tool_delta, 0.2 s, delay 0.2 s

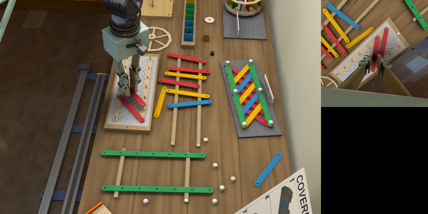R -108 1014 1047, 0 100 0, -81 0 -59, 17. Camera 1079, 0 73 69, 100 0 0

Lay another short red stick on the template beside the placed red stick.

R499499510500500500498
